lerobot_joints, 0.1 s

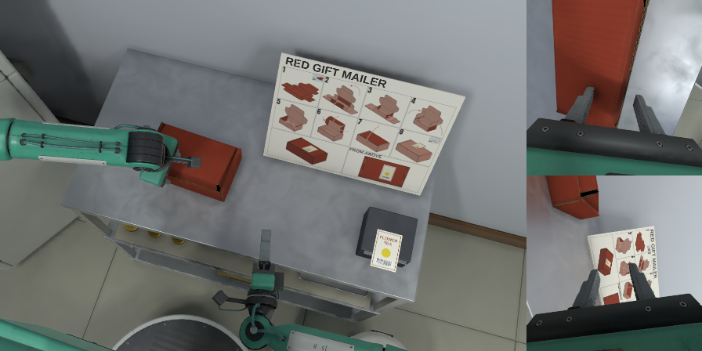R joints 49 51 -108 133 -51 -78 14, 460 -144 128, 96 24 -11, 11 2 99, 45. L joints 78 38 -96 109 65 -76 -16, 564 134 99, 21 -1 -98, -98 3 -21, 60. Torso joints 678. Base. Camera 205 -214 1263, 33 10 -94, 31 -95 1
{"right_j1.pos": 49.3, "right_j2.pos": 50.9, "right_j3.pos": -108.2, "right_j4.pos": 132.7, "right_j5.pos": -51.1, "right_j6.pos": -78.4, "right_j7.pos": 13.7, "right_grip.pos": 41, "left_j1.pos": 78.4, "left_j2.pos": 37.7, "left_j3.pos": -96.4, "left_j4.pos": 109.0, "left_j5.pos": 64.8, "left_j6.pos": -76.3, "left_j7.pos": -16.5, "left_grip.pos": 55, "t1.pos": 678.5, "forward.pos": 0.0, "left.pos": 0.0, "turn_left.pos": 0.0}

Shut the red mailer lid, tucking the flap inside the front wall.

{"right_j1.pos": 50.4, "right_j2.pos": 59.5, "right_j3.pos": -109.2, "right_j4.pos": 136.3, "right_j5.pos": -49.1, "right_j6.pos": -75.7, "right_j7.pos": 16.1, "right_grip.pos": 32, "left_j1.pos": 78.0, "left_j2.pos": 36.3, "left_j3.pos": -95.9, "left_j4.pos": 104.7, "left_j5.pos": 72.1, "left_j6.pos": -77.9, "left_j7.pos": -20.8, "left_grip.pos": 55, "t1.pos": 679.1, "forward.pos": 0.0, "left.pos": 0.0, "turn_left.pos": 0.0}
